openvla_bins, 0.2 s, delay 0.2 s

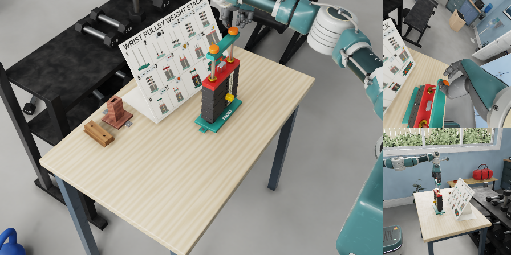R 129 -310 1318, -1 66 75, 75 -49 44, 22, tips 29 38 120, 24 74 126, 6 75 125, -10 41 64, -21 39 58. Base. Camera 1108, 0 -67 -75

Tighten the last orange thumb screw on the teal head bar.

129 128 130 128 128 128 126 131 138 129 128 128 128 128 128 128 128 128 128 128 128 128 128 128 128
